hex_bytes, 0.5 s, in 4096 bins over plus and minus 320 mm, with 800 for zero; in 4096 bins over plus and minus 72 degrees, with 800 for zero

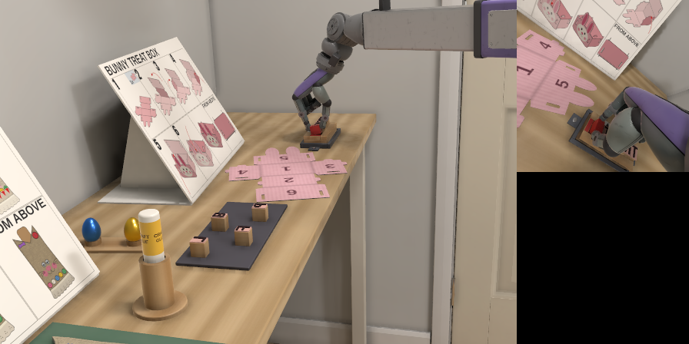R 110 367 1436, 16 98 -7, -93 18 32, 3, tips 15 29 121, 16 63 122, 7 32 70, -8 28 64, -17 31 57. Base. Camera 418, -2 31 95, 100 6 0

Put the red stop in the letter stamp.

80E7F58266FB8007FDFFF800800800800800800800800800800800800800800800800800800
